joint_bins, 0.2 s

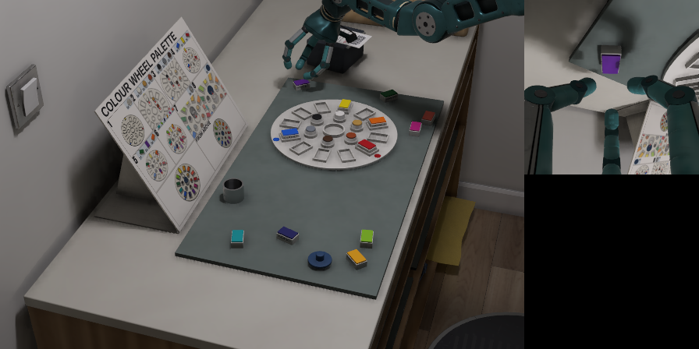R joints 28 49 45 -6 -59 -115, 672 -243 69, 42 33 -85, -21 94 27, 42, tips 0 -29 152, 26 15 153, -25 14 152. Torso joints 715. Base. Camera 104 1583 1121, 28 -76 -58, -94 -33 -3

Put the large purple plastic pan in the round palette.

126 131 115 121 136 137 73 128 128 128 128 128 128 128 128 128 128 128 128 128
